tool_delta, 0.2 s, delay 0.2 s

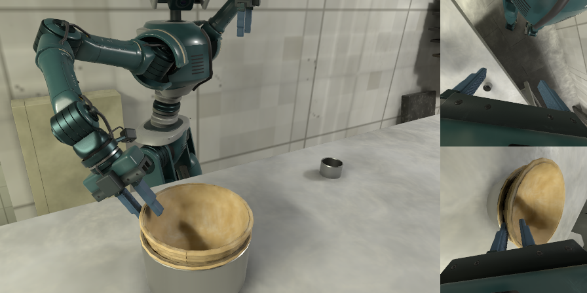R -123 381 524, 57 82 -5, 82 -57 -8, 24. L 81 112 1152, 0 100 0, 26 0 97, 110. Camera 514, 1 42 91, 100 -3 0

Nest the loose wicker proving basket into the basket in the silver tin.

R500499472
